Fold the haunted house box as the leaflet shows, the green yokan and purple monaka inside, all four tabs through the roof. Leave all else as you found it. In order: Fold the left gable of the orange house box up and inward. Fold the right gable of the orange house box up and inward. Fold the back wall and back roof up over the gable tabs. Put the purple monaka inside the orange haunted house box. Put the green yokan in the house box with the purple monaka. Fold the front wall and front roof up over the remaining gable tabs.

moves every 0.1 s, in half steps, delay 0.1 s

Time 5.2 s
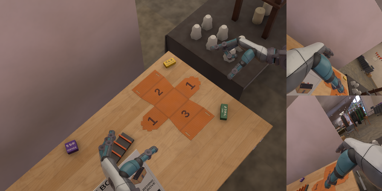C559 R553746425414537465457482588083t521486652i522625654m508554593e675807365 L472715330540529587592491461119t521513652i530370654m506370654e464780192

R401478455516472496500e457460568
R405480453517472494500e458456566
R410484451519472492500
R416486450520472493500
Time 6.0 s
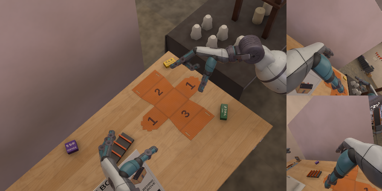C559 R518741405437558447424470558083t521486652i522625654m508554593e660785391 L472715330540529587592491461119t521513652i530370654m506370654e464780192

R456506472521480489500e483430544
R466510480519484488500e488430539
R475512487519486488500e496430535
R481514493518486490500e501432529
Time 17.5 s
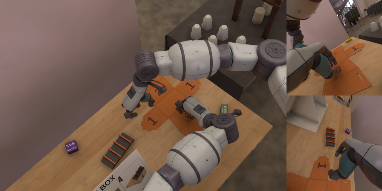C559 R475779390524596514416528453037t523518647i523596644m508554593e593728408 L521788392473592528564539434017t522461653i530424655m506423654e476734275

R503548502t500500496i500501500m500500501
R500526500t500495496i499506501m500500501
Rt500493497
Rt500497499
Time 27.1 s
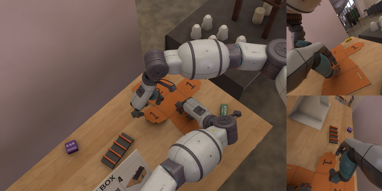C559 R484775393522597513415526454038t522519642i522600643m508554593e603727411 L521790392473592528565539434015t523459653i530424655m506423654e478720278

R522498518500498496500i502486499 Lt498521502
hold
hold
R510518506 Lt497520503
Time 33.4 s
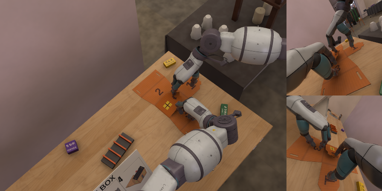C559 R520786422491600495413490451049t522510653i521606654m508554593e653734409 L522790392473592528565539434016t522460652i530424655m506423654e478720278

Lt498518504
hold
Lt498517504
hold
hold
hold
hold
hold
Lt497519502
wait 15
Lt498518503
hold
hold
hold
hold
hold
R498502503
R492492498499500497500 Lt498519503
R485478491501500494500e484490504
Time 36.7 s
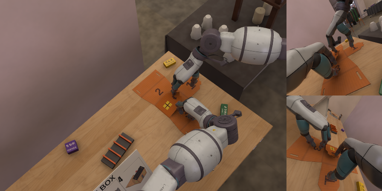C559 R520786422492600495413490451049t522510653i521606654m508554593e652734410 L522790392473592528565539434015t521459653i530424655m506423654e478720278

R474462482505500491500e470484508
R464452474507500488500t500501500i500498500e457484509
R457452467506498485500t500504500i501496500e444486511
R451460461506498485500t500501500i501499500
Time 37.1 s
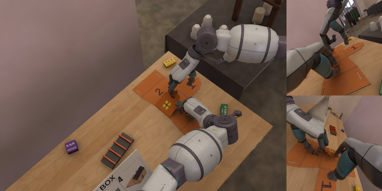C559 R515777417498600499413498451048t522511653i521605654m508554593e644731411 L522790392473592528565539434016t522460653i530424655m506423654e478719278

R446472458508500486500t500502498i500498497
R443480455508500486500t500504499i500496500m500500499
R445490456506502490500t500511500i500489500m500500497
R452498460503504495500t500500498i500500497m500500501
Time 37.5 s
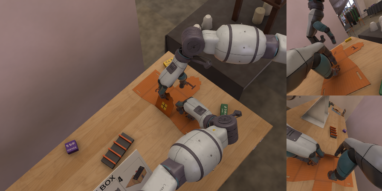C559 R504771407508600505413510451039t522517652i522598654m508554592e630730413 L522790392473592528565539434015t522459653i530424655m506423654e478720278

R473496475497510510500t500502500i500499499m500500501e500498500
R496492488491514523500t500502501i500498500m500500499e550500497
R513488501488518532500t500502502i500498502m500500499
R516490500487518534500t500496501i500504502 Lt497518502
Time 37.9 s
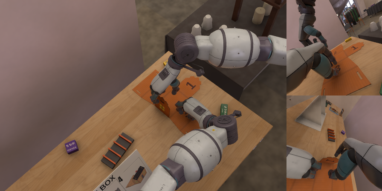C559 R500769402500600501409500458036t522519653i522596653m508554591e636730412 L522790392474592528565539434015t522459653i530424655m506423654e478720278

R513490501487518534500t500491500i500509501m500500502
R512492500486518531500i500508501
R513490501486518531500
R513492501487516530500
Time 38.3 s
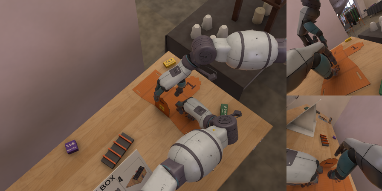C559 R502766401474596493408474472048t522511653i522605655m508554593e651731410 L522790392473592528565539434016t522460652i530424655m506423654e478720278

R508498502491510518500
hold
R496502502499500502500
R498504503 Lt498518503
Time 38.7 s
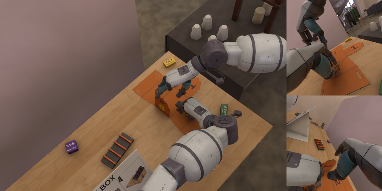C559 R503765401466594491409465477048t522511653i522605655m508554593e657731409 L522790392473592528565539434016t521460652i530424655m506423654e478720278

hold
hold
hold
hold
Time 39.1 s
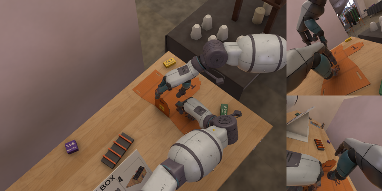C559 R503765401466594491409465477048t522511653i522605655m508554593e657731409 L522790392473592528565539434016t522460652i530424655m506423654e478720278

R515506518
R530510532 Lt497518504
R531524535
R519540523 Lt497517503
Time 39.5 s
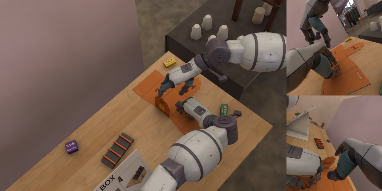C559 R508767405466594491409465477048t522511653i522605655m508554593e661731407 L522790392473592528565539434015t521459653i530424655m506423654e478720278

R504548509500500500500 Lt498518503
R496544502
R490528497
R491514495 Lt498519502
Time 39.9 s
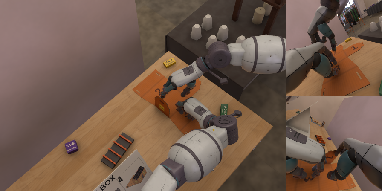C559 R508774406466594491409465477048t522511653i522605655m508554593e661732407 L522790392473592528565539434015t522459654i530424655m506423654e478720278

hold
hold
hold
L496524502
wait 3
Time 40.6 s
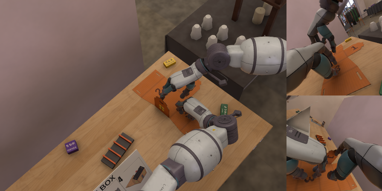C559 R508774405466594492409465477048t522511653i522605655m508554593e661733407 L522790393473592528565539434016t522460653i530424655m506423654e478720278

R511502516500502500500t500503497i500497497
R527502533500504500500t500506492i500495495 Lt497518502
R549508555500512500500i500495492
R564516568498518499500t500502495i501496492
R572522578498520499500t500501497i500499497
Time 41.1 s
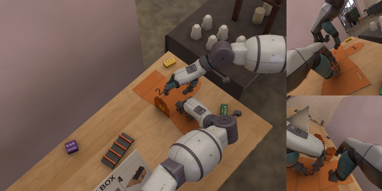C559 R515775413465594494408465482039t522517646i522599648m508554593e669730405 L522790393473592528565539434016t521460653i530424655m506423654e478720278

R572522578500520500500t501506497i500497501m500500499
R571524580500522500500t500501497i500500498m501500500
R567524575500520500500t500503499i500496498m500500499 L496526500t498517503
R549532555500514500500t500505500i501494498m500500496
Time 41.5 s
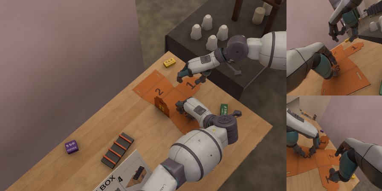C559 R530779429465593498407464496035t522520642i522596645m509554593e681726399 L522790393473592528565539434016t521460652i530424655m506423654e478720278

R528540531500508500500t500499499i500501499m500500501
R510542515m500500502
R501536505
R497524501t500498500
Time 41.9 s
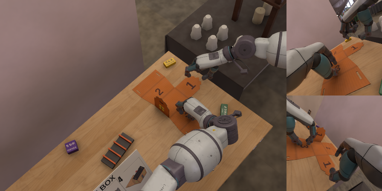C559 R535786434464593500407464500035t522520641i523596643m509554593e683726398 L522790392473592528565539434015t522459653i530424655m506423654e478720278

hold
R498504503
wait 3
R497506501
R497510501499502497500
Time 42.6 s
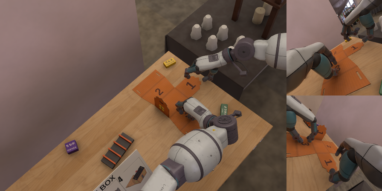C559 R535787434464593500407464500036t522519642i523597643m509554593e682726399 L522790392473592528565539434015t522460653i530424655m506423654e478720278

R499514502
R499514502
R501514503
R499512502 Lt497517504
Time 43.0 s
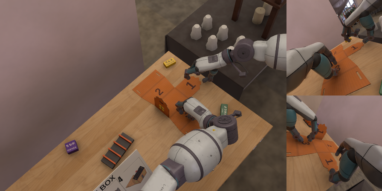C559 R535789434465594500406465501036t522519642i523597643m509554593e682726399 L522790392473592528565539434015t522460653i530424655m506423654e478720278

R499512502
R499510502
R498510503
R498510503 L496526502
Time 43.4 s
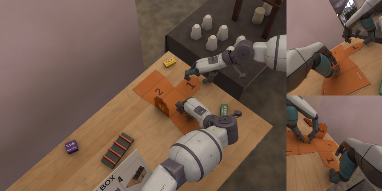C559 R536791434465594500406465501036t522519642i523597643m509554593e682726399 L522790392474592528565539434015t522459654i530424655m506423654e478720278

R498512503 Lt497519502
R498512503
R498510503 L495526501
R498504503 Lt498519502
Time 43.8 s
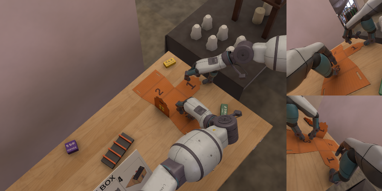C559 R536792434465594500406465501036t522519641i523597643m509554593e682726399 L522790392473592528565539434015t521459654i530424655m506423654e478720278

Lt498519501
Rt501499501
Rt501499501
hold
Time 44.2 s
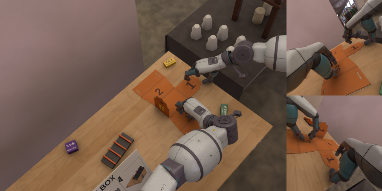C559 R535792434465594500406465501036t523519642i523597643m509554593e682726399 L522790392473592528565539434016t522460652i530424655m506423654e478720278

Rt500498500 Lt497518503
hold
R495504501 Lt497517503
R492504502 L497524501
R489504503
R489504503t501499501
L497526501t497517504
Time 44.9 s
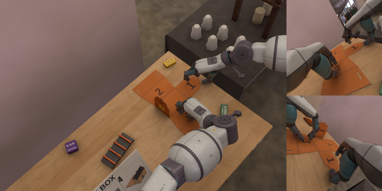C559 R534792434465594500406465501037t522518642i523597643m509554593e681727399 L522790392473592528565539434016t522460652i530424655m506423654e478720278

R492506502
R489506503
R489506503
R498506503t500501500
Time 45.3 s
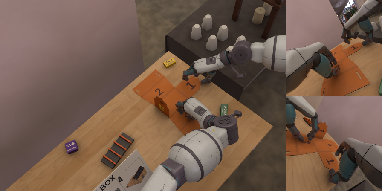C559 R533791434466594500406466501038t523517642i523597643m509554593e680727400 L522790392473592528565539434014t521458653i530424655m506423654e478720278

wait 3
Rt500501500 Lt498519502
hold
Lt498520502
R493504503
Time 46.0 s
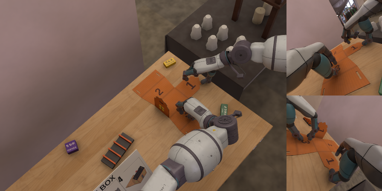C559 R534792434466594500406466501037t523518642i523597643m509554593e680727400 L522790392473592528565539434015t521459652i530424655m506423654e478720278

R489502503t499501499
R489496503
R490490501
R491482499
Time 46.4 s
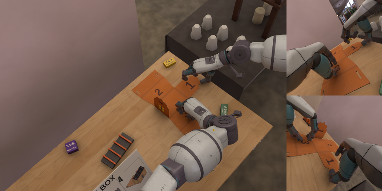C559 R532790434465594500406465501038t522518642i523597643m509554593e680727400 L522790392473592528565539434015t521459652i530424655m506423654e478720278

R491476499t500502499 Lt498520504
R489474498
R489472496
R485472494t501502500
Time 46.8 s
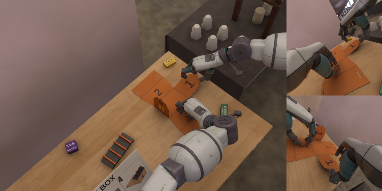C559 R531784433465594500406465501037t522518641i523597643m509554593e680727400 L522790392473592528565539434014t521458653i530424655m506423654e478720278

R484474492
R482474491t501502500
R484476492t501500500 Lt499521503
R483478490t500499500 Lt498522503
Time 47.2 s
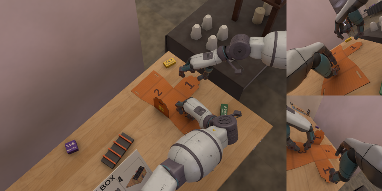C559 R528778431465594500406465501036t523520642i523597643m509554593e679727400 L522790392473592528565539434014t522458653i530424655m506423654e478720278

R481480489
R481482489
R480484490
R487492495 Lt498523502
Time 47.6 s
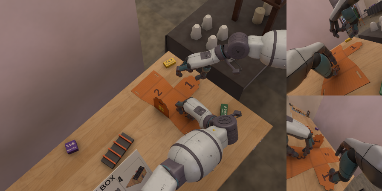C559 R525774428465594500406465501037t523519642i523597643m509554593e677727401 L522790392473592528565539434014t521458653i530424655m506423654e478720278

hold
hold
hold
R506498501
R516494500
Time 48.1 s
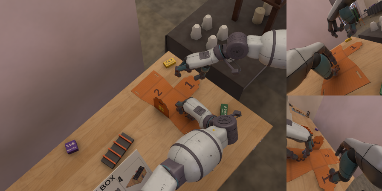C559 R525773428465594500406465501037t523519642i523597643m509554593e677727401 L522790393473592528565539434015t521459652i530424655m506423654e478720278

R523498504 Lt499522504
R526508511
R526520515
R524532519
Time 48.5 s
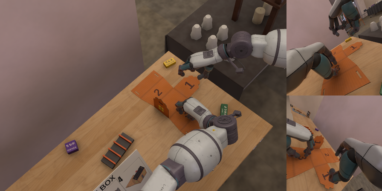C559 R530774429465594500406465501037t523519642i523597643m509554593e681725399 L522790392473592528565539434015t522459653i530424655m506423654e478720278

R519540518
R514544515
R511544513
R509546512
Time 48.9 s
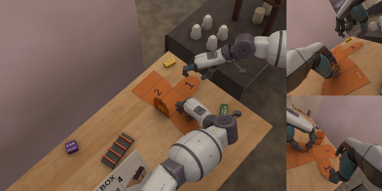C559 R534782432465594500406465501037t523519642i523597643m509554593e683725398 L522790392473592528565539434015t522459653i530424655m506423654e478720278

R509544512
R508538510
R505524508 Lt499523503
hold
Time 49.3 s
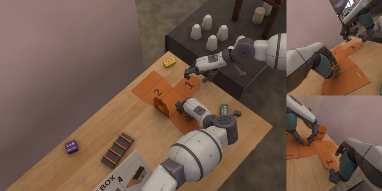C559 R535788433465594500406465501037t523519642i523597643m509554593e683725398 L522790392473592528565539434015t522459653i530424655m506423654e478720278

R498504503
hold
hold
R491496507500496500500
R485488510502494501500
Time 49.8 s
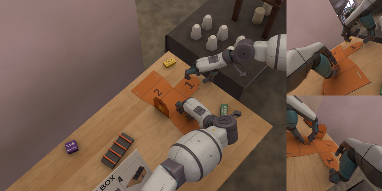C559 R535788434465594500406465500037t523519642i523597643m509554593e682726399 L522790392473592528565539434015t522459653i530424655m506423654e478720278

R488490509
R495498504500498500500
hold
L499526502
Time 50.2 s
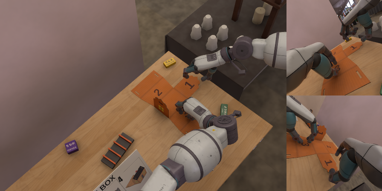C559 R534786434465594500406465498037t523519642i523597643m509554593e681726399 L522790393473592528565539434015t522459653i530424655m506423654e478720278

R498504503
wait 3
R499506502
R499510502
R498514503
R498516503
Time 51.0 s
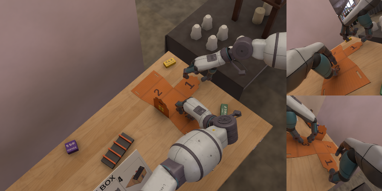C559 R534788434465594500406465498037t523519642i523597643m509554593e681727399 L522790393473592528565539434015t522459653i530424655m506423654e478720278

R498516503
R500516504
R500514504
R498512503
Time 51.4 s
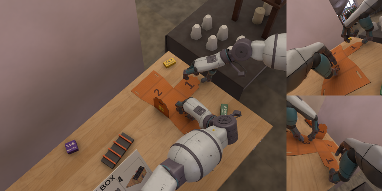C559 R534790434465594500406465498037t523519642i523597643m509554593e681727400 L522790393473592528565539434015t522459653i530424655m506423654e478720278

R497510501498500499500
R499510502
R498512503
R498512503
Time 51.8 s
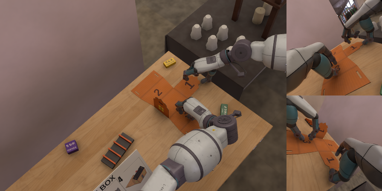C559 R534791434465594499406465498037t523519642i523597643m509554593e680727400 L522790393473592528565539434015t522459653i530424655m506423654e478720278

R499512502
R498504503
R498502503t500499501
hold
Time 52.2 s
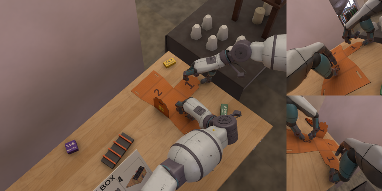C559 R534792434465594499406465498036t523519642i523597643m509554593e680727400 L522790393473592528565539434015t522459653i530424655m506423654e478720278

R499504502
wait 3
R496504502t500499500
R493504500
R490504501
R492504502t501499500 Lt499522503
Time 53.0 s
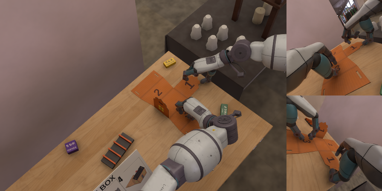C559 R533792434465594499406465498037t522519642i523597643m509554593e679728400 L522790393473592528565539434015t522459653i530424655m506423654e478720278

R491504504
R491504504
R491506504
R491506504
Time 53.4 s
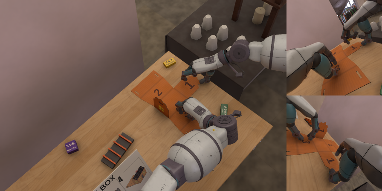C559 R532792434465594499406465498038t523518642i523597643m509554593e678728401 L522790393473592528565539434015t522459653i530424655m506423654e478720278

R499504502
Rt499501500
hold
hold
